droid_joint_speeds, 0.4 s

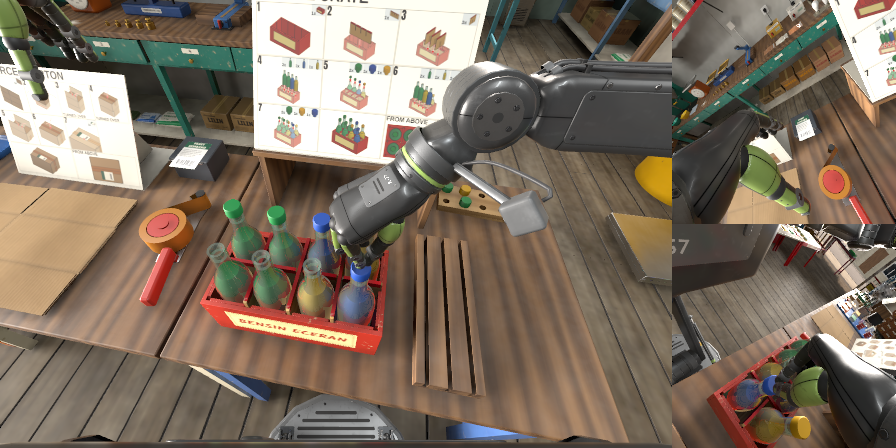R joints 108 43 -95 126 121 -54 -28, 297 -33 271, 0 0 -100, -25 97 0, 0, tips 14 39 125, 17 49 125, 6 44 67, -10 42 60, -21 40 54. L joints 105 63 -70 87 80 -91 23, 522 388 416, 0 0 -100, -100 -1 0, 96, tips 15 12 123, 21 -106 124, 4 -106 125, -13 -107 122, -28 -104 102. Torso joints 458. Base. Head 0 52. Camera 99 2 601, 62 0 -79, 0 -100 0

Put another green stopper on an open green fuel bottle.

[0.03, 0.01, 0.06, -0.03, 0.08, -0.07, -0.02, 1.00, -0.002, -0.024, 0.002, -0.004, 0.027, 0.006, 0.000, 0.000, 0.012, 0.000, -0.003, 0.010, -0.001, -0.003, 0.009, 0.00, 0.00, 0.00, 0.00, 0.00, 0.00, 0.00, 0.00, 0.000, 0.000, 0.000, 0.000, 0.000, 0.000, 0.000, 0.000, 0.000, 0.000, 0.000, 0.000, 0.000, 0.000, 0.000, 0.000, 0.000, 0.000, 0.000, 0.00, 0.00]
